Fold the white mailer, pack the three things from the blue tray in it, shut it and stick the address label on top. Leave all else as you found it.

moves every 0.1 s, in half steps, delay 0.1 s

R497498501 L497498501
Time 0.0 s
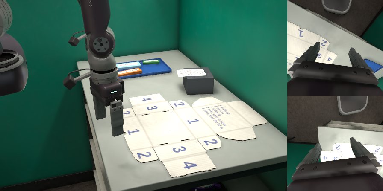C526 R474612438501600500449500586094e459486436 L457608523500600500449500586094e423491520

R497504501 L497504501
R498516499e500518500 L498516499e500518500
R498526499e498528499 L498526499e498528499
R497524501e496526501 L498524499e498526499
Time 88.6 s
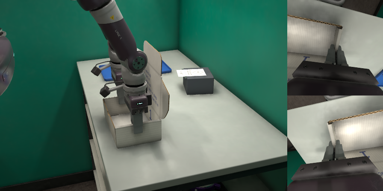C526 R492634467501600500472500596010e457519450 L477633517499600504472496596010e443517513

L501518503499500502506
L501522503497500501500
L501524503496500499500
L499526502494500500500
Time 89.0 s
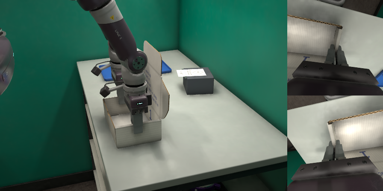C526 R492634467501600500472500596010e457519450 L477633517499600503472497596010e443517514

L501526498488500498500
L501526496484500497500
L501526496486500497500
L501526498494500500506
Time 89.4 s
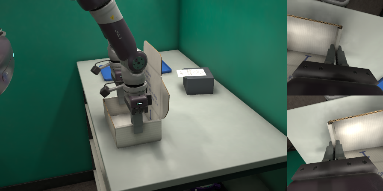C526 R492634467501600500472500596010e457519450 L477633516502600496472505596011e442517516

L500522500503500503500
L499518502511500506500
hold
L499516502504500501500
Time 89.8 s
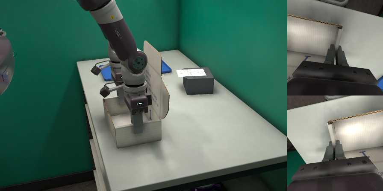C526 R492634467501600500472500596010e457519450 L477633516501600500472501596011e442517515

hold
hold
hold
hold
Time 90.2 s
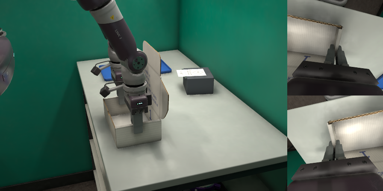C526 R492634467501600500472500596010e457519450 L477633516501600500472500596011e442517515

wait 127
R497520497
R497510497 L500508500
R497500497499500502527 L500500500499500502525
R497492497 L500492500
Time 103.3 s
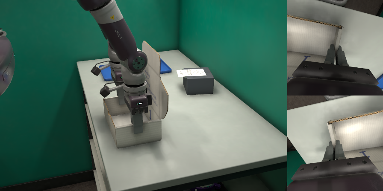C526 R492634467501600500472500596009e457519450 L477633516501600500472500596011e442517515

R498482499 L500484500
R496458501 L496460499
R495436496500500500524 L490444499500500500524
R493434470 L472444507
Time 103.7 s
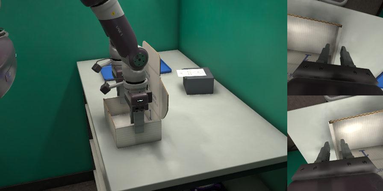C526 R492630467500600500472500596036e456515450 L477630517500600500472500596036e441513515

R493444441 L451456515
R491456421 L433472524
R490466416 L423488527
R492476432 L418494529
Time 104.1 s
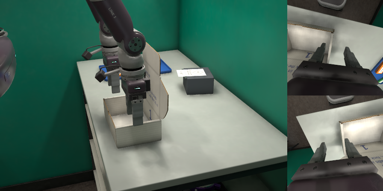C526 R491617456500600500472500596060e453503442 L468620520500600500472500596060e435502517

R493484451 L421496528
R496494475 L437496523
R498498493 L457498515
L478500507
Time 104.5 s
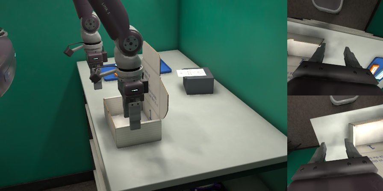C526 R489614445500600500472500596060e452499435 L452619525500600500472500596060e429496522

R498500499
hold
hold
hold
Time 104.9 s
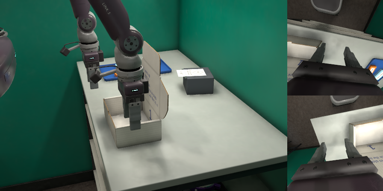C526 R489614445500600500472500596060e452499435 L450619526500600500472500596060e428496522

hold
L496498501
R496498499 L494498500
hold
hold
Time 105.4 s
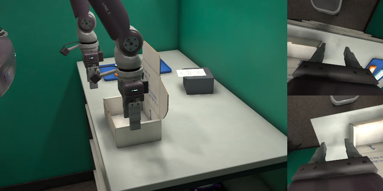C526 R489614445500600500472500596060e451499435 L450619526500600500472500596060e428496522

hold
B500502498
B500509490
B499521477
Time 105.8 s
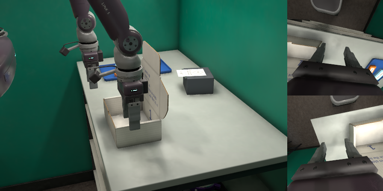C526 R489614445500600500473500596060e451498435 L450619526500600500472500596060e428496523

B499534464
B500546452
B500555442
B500561435
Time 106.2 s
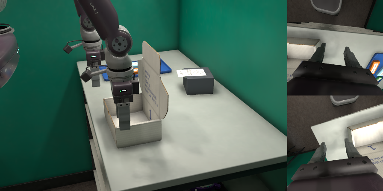C526 R483614445500600500482500598060e445498440 L452619530500600501482499598060e431496529

R498500499 B501564432
B502565431
B501563432
B500558437
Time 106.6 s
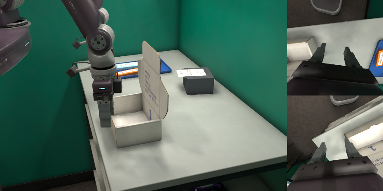C526 R472614449500600500502500600060e434499451 L458619539500600500502500600060e437496541

B500552445
B500543455
L497498497 B500531466
B500519479
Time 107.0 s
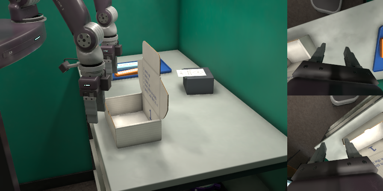C526 R463614455500600499520501598060e426499462 L466619546500600500519500598060e445496551

hold
hold
R497498497
hold
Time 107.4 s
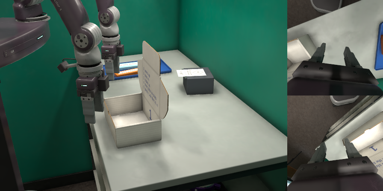C526 R462614455500600500522500598060e424499464 L467619545500600500522500598060e446496552

hold
hold
hold
hold
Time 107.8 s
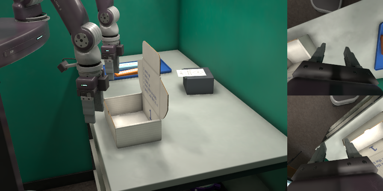C526 R462614455500600500522500598060e424498465 L467619546500600500522500598060e446496552

L499500516500498500510
L500502536500494500500
L503504565500490500500
L507506587500488500500
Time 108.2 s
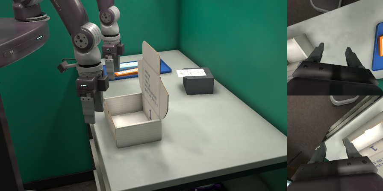C526 R462614455500600500522500598060e424498465 L467619549500600500520500598070e447496555

L506508599500486500500
L506508601500486500500
L506506601501486498500
L506506599503486499500
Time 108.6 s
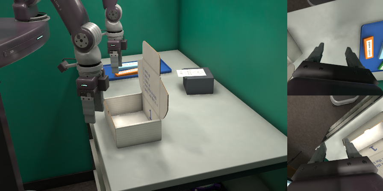C526 R462614455500600500522500598060e424498465 L469621569499600499510501599070e450497570

L506508599502486501500
L508508602502486501500
L508508600503486499500
L508508600503484499500
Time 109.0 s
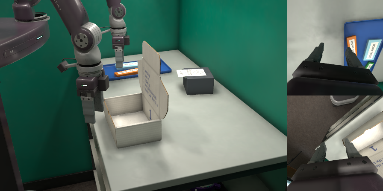C526 R462614455500600500522500598060e424498464 L471623593500600499499501600070e450500586

L506508601503484499500
L506508601502486501500
L508506600502486501500
L508506600503486499500
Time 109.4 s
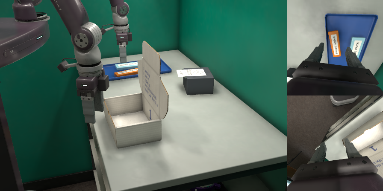C526 R462614455500600500522500598060e424498465 L473625612500600499489501599070e448504600

L506506599503486499500
L506506595502486501500
L505504573502488501500
L502504549503492499500
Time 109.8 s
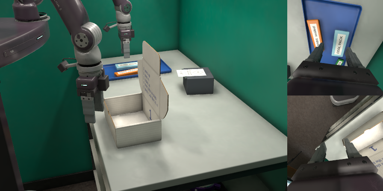C526 R462614455500600500522500598060e424499465 L475627632500600499479501598070e446510612

L501500523
hold
L498498499
L498498499500500500500
